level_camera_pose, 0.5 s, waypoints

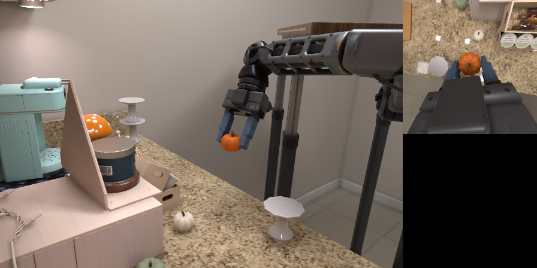R 81 235 683, -32 82 -47, -82 1 58, 50. Camera 420, 1 31 95, 100 -2 0
R520559421468582453418501558050

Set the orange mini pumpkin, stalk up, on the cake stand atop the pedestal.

R481555452460581458428501569042
